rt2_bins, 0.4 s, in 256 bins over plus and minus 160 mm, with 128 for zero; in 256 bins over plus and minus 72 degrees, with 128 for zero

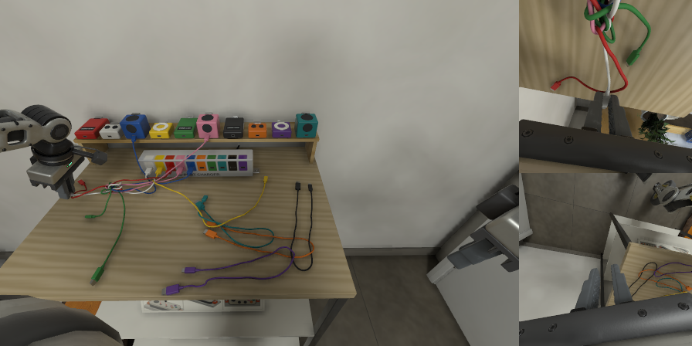R 392 -167 194, 11 14 -98, -78 63 0, 19. L 272 655 76, -14 31 -94, -91 -41 0, 11. Base. Head 25 42. Camera 116 35 504, 67 31 -67, 42 -91 0

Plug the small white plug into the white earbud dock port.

0 128 128 128 128 128 128 211 154 125 139 129 128 109 255 128 128 128 128 128
